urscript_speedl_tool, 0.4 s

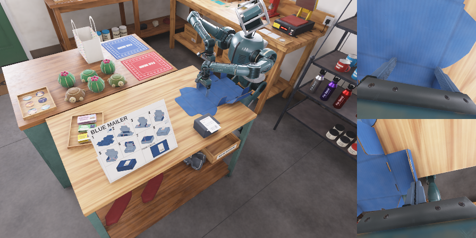R 270 978 1511, 4 100 -7, -55 8 83, 2. L 217 1023 1284, -1 100 0, -56 -1 83, 100. Base. Camera 1054, 3 72 69, 100 -4 0

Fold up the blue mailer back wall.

speedl(in_tool([0.000, 0.000, -0.001, 0.00, 0.00, 0.00]), a=5) # right
rq_move(253) # right
speedl(in_tool([0.000, 0.000, 0.000, 0.00, 0.00, 0.00]), a=5) # left
rq_move(24) # left
set_base([0.000, 0.000, 0.000])
